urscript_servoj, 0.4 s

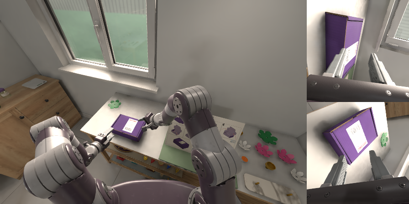R joints -21 33 14 111 -59 -29 119, 485 71 194, 39 59 -71, 40 58 70, 50. L joints 42 29 60 96 -60 -72 -94, 447 286 132, 89 -31 -34, 32 -12 94, 50. Torso joints 748. Base. Camera 24 1 829, 72 0 -69, 1 -100 0
servoj([-0.3619, 0.5705, 0.2418, 1.9329, -1.0234, -0.5063, 2.0731]) # right
rq_move(118) # right
servoj([0.7252, 0.5003, 1.0437, 1.6689, -1.0415, -1.2635, -1.6432]) # left
rq_move(119) # left
set_torso([0.748])
set_base([0.000, 0.000, 0.0000])

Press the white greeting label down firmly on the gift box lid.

servoj([-0.3606, 0.5720, 0.2420, 1.9307, -1.0234, -0.5075, 2.0706]) # right
servoj([0.7591, 0.4715, 1.0160, 1.6837, -1.0879, -1.2430, -1.6053]) # left
set_base([0.000, 0.000, 0.0003])
